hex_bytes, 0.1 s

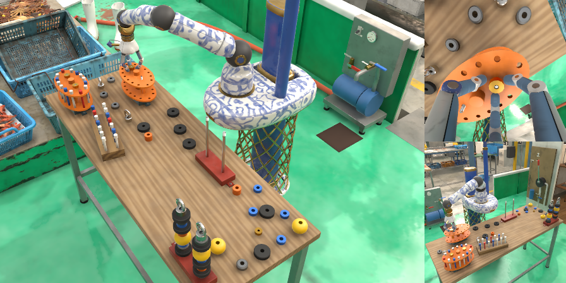R -379 1177 1849, 0 100 1, 58 0 82, 36, tips 0 -26 147, 22 13 146, -23 13 147. Base. Camera 1326, 1 67 74, 100 -1 0

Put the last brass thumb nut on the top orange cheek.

7F77F97828008007F2BEE80080080080E806800800800800800800800
